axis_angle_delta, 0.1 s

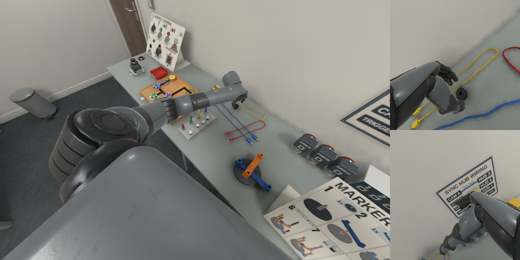R 494 -276 500, 59 67 -45, 70 -70 -12, 96, tips 17 -13 122, 29 106 123, 6 107 125, -18 107 121. L 723 184 50, 0 0 -100, -97 24 0, 52, tips 17 -12 123, 27 -81 125, 6 -81 124, -13 -40 66. Base. Head 37 57. Camera 106 42 636, 43 33 -84, 61 -79 0

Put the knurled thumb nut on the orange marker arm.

right position: 0.0 0.0 0.0
left position: 0.0 -0.1 -0.1; rotation: 0.27 -0.84 0.47 0.4; gripper: 5.3; thumb: 0.0 0.0 0.0; index: 0.0 0.1 0.0; middle: 0.0 0.1 0.0; ring: 0.0 0.0 -0.1
base: 0.0 0.0 0.0
